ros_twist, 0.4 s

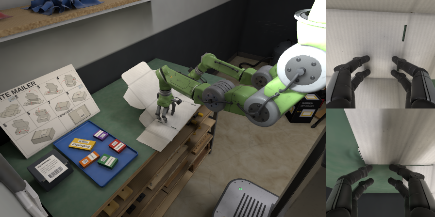R 676 -225 25, 57 5 -82, -9 100 1, 36, tips 18 -25 147, 18 27 146, -18 25 147, -18 -25 146. L 600 85 18, 0 0 -100, -9 100 0, 49, tips 19 33 147, 18 -32 147, -18 -32 147, -18 34 147. Base. Camera 92 735 727, 49 -61 -62, -79 -61 -4

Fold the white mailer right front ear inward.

right_twist: {linear: {x: -0.079, y: -0.032, z: 0.005}, angular: {x: 0.01, y: -0.01, z: -0.16}}
right_gripper: {position: 0.033}
right_thumb: {thumb_x: 0.000, thumb_y: 0.008, thumb_z: -0.001}
right_index: {index_x: 0.000, index_y: 0.000, index_z: 0.000}
right_middle: {middle_x: 0.000, middle_y: -0.005, middle_z: 0.000}
right_ring: {ring_x: 0.000, ring_y: 0.005, ring_z: 0.000}
left_twist: {linear: {x: -0.025, y: -0.016, z: 0.001}, angular: {x: 0.02, y: 0.00, z: -0.18}}
left_gripper: {position: 0.051}
left_thumb: {thumb_x: 0.000, thumb_y: 0.000, thumb_z: 0.000}
left_index: {index_x: 0.000, index_y: -0.003, index_z: 0.003}
left_middle: {middle_x: 0.000, middle_y: 0.000, middle_z: 0.000}
left_ring: {ring_x: 0.000, ring_y: 0.000, ring_z: 0.000}
cmd_vel: {linear: {x: 0.000, y: 0.000}, angular: {z: 0.000}}
